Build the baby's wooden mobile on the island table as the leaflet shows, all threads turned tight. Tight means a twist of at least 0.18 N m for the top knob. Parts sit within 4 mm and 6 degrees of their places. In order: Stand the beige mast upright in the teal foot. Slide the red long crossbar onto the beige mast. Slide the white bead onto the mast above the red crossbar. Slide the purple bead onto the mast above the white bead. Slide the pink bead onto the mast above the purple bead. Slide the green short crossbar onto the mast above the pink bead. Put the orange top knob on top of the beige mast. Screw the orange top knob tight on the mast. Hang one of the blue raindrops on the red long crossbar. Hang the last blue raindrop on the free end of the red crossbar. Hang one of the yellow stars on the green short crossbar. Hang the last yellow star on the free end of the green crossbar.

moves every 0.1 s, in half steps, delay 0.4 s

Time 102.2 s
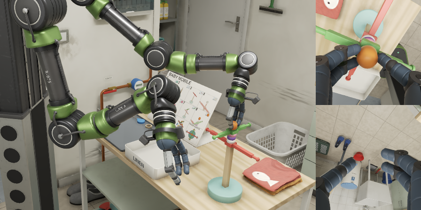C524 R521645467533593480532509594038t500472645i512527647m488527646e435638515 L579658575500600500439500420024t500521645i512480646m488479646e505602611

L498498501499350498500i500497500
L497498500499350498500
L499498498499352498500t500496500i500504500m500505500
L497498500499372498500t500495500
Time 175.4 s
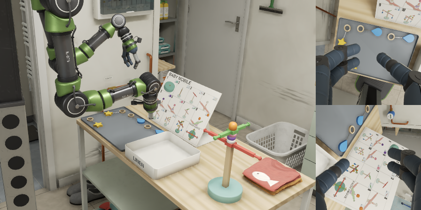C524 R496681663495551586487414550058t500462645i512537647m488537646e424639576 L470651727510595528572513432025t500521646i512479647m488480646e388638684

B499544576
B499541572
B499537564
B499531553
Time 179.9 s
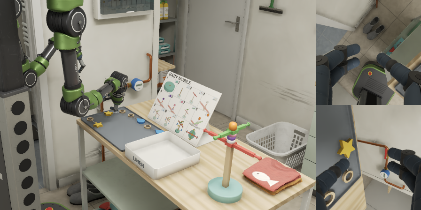C524 R442713742460561568460421547058t500462645i512537647m488537646e416670637 L385682789497596529595512472025t500521646i512479647m488480646e333669712

R620534478432496459500
R612536478435496459500
R602538478440498463500
R579538481455498472500
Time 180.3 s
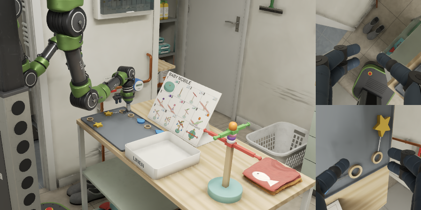C524 R459719739473585545446448566058t500462645i512537647m488537646e422668648 L385682789497596529595512472025t500521646i512479647m488480646e333669712

R553536487470498481500
R525526490484498490500
hold
hold
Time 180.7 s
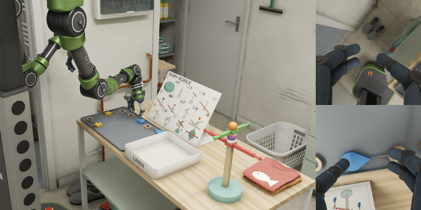C524 R479725735493599510438488577058t500462645i512537647m488537646e431661665 L385682789497596529595512472025t500521646i512479647m488480646e333669712

R499498498500500497500
hold
hold
R502510499
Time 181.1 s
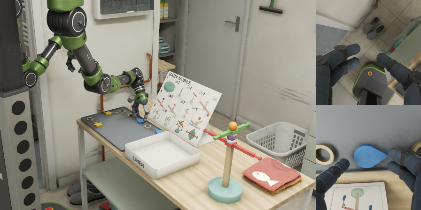C524 R484729734499600500436500577058t500462645i512537647m488537646e434657672 L385682789497596529595512472025t500521646i512479647m488480646e333669712

R503518500
R503524500
R500522500
R499516498
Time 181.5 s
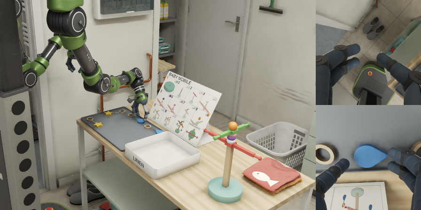C524 R484729734500600500436500577058t500462645i512537647m488537646e434657672 L385682789497596529595512472025t500521646i512479647m488480646e333669712

hold
hold
Rt500504500i500496500m500496500
Rt500512500i500488500m500488500
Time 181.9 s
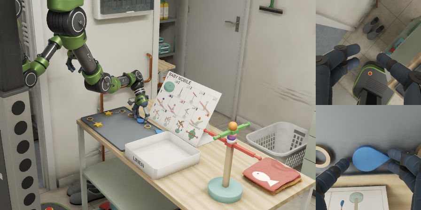C524 R485733734500600500436500577058t500462645i512537647m488537646e434657673 L385682789497596529595512472025t500521646i512479647m488480646e333669712

Rt500512500i500488500m500488500
Rt500502500i500498500m500498500
Rt500503499i500498499m500499499
Rt500507498i500495498m500496499
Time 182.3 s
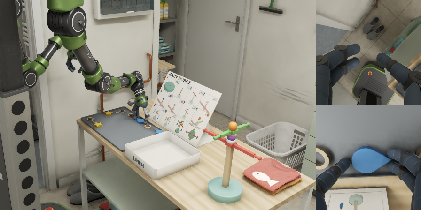C524 R484734734500600500436500577054t500464645i512536647m488535647e434656673 L385682789497596529595512472025t500521646i512479647m488480646e333669712

Rt500508498m500495499
Rt500509498i500492498m500493499
hold
Rm500493499
hold
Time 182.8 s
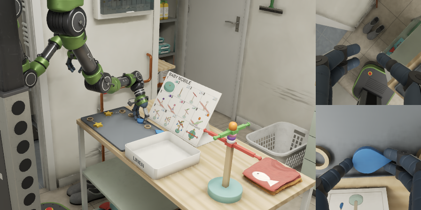C524 R484734734500600500436500577045t500469645i512531647m488531647e434656673 L385682789497596529595512472025t500521646i512479647m488480646e333669712

hold
R499478498
R500454500501500502500
R501424512508498507500
R507406525515496516500
R513384546528494529500
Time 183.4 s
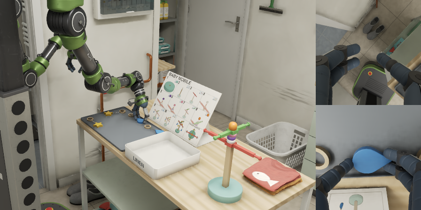C524 R484734734500600500436500577044t500469645i512531646m488530647e434656673 L385682789497596529595512472025t500521646i512479647m488480646e333669712

R518370559536490540500
R519360566543488545500
R517358568547488547500
R516356566547488547500
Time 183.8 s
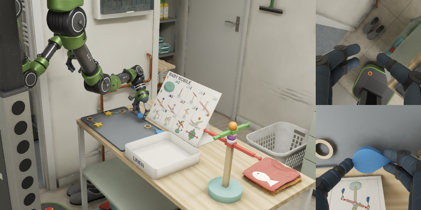C524 R485724736497600504436495577044t500469645i512531646m488530647e434657671 L385682789497596529595512472025t500521646i512479647m488480646e333669712

R516356566547488547500
R513356566547488547500
R513358566547488547500
R512358564549488546500
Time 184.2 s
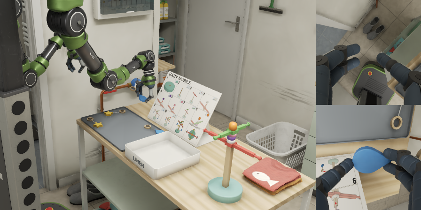C524 R487698749469591528438458566044t500469645i512531646m488530647e445651675 L385682789497596529595512472025t500521646i512479647m488480646e333669712

R511358563547488544500
R509364557546488543500
R507376551541490539500
R505402539535492531500
